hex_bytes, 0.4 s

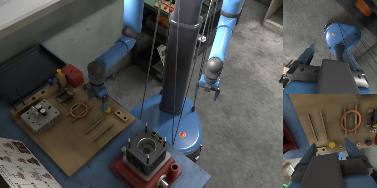R -191 1134 855, -6 100 -7, -73 0 68, 94. L 365 1195 963, 0 100 0, -94 0 35, 94. Base. Camera 2040, 2 78 63, 100 -2 0

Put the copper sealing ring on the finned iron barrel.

8E1BF89B58106727F4001800800800800800800000800800800
